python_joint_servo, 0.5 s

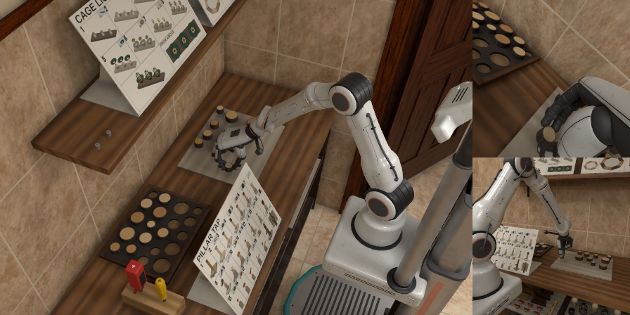R joints 18 29 111 71 25 -110, 666 -96 67, 4 1 -100, 96 27 4, 24, tips 21 42 177, 34 87 178, 9 89 178, -14 57 89, -30 57 79. Torso joints 536. Base. Camera 87 1050 1523, 29 -61 -74, -90 -44 1
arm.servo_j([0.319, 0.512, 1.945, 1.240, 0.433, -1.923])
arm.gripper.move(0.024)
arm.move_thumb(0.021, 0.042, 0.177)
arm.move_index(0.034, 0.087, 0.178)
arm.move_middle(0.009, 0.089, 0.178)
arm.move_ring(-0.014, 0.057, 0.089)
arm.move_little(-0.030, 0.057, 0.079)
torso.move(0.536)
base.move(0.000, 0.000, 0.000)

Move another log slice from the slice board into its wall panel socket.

arm.servo_j([0.289, 0.516, 1.851, 0.917, 0.675, -1.933])
arm.gripper.move(0.009)
arm.move_thumb(0.022, 0.055, 0.174)
arm.move_index(0.033, 0.079, 0.177)
arm.move_middle(0.008, 0.083, 0.176)
arm.move_ring(-0.014, 0.059, 0.081)
arm.move_little(-0.030, 0.058, 0.073)
